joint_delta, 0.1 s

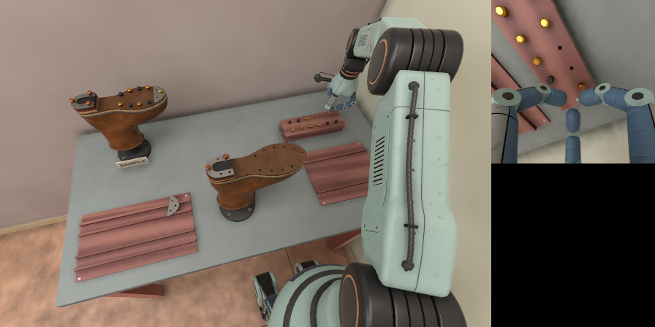R joints 25 55 62 5 57 31, 566 -278 88, -1 1 -100, 52 -85 -1, 17, tips 0 -17 132, 14 8 133, -15 8 133. Torso joints 270. Base. Head -14 60. Camera 38 193 747, 49 -12 -86, -24 -97 0

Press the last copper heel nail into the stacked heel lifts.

R507537453502508504501t500500500i500500500m501499500 B500500500
